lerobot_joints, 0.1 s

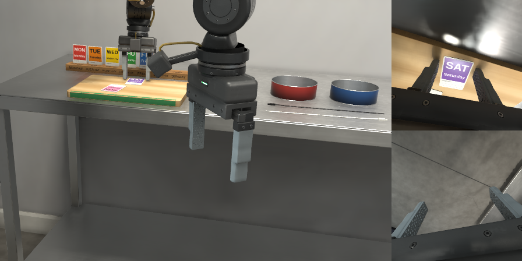R joints -44 130 22 113 -53 15 141, 447 -452 134, 0 0 -100, 0 100 0, 110. L joints 89 19 -138 26 -66 52 -16, 649 406 32, -10 -16 -98, 85 -52 0, 61. Torso joints 749. Base. Camera 124 -1000 400, 44 83 -34, 89 -45 4
{"right_j1.pos": -44.0, "right_j2.pos": 130.1, "right_j3.pos": 21.7, "right_j4.pos": 113.4, "right_j5.pos": -52.5, "right_j6.pos": 14.5, "right_j7.pos": 141.2, "right_grip.pos": 100, "left_j1.pos": 88.9, "left_j2.pos": 19.1, "left_j3.pos": -138.3, "left_j4.pos": 26.3, "left_j5.pos": -66.1, "left_j6.pos": 52.4, "left_j7.pos": -15.7, "left_grip.pos": 55, "t1.pos": 749.0, "forward.pos": 0.0, "left.pos": 0.0, "turn_left.pos": 0.0}

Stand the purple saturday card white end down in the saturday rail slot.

{"right_j1.pos": -44.0, "right_j2.pos": 130.2, "right_j3.pos": 21.8, "right_j4.pos": 113.3, "right_j5.pos": -52.5, "right_j6.pos": 14.6, "right_j7.pos": 141.2, "right_grip.pos": 100, "left_j1.pos": 88.6, "left_j2.pos": 19.1, "left_j3.pos": -137.9, "left_j4.pos": 26.1, "left_j5.pos": -66.2, "left_j6.pos": 52.1, "left_j7.pos": -15.4, "left_grip.pos": 33, "t1.pos": 748.8, "forward.pos": 0.1, "left.pos": 0.0, "turn_left.pos": 0.0}
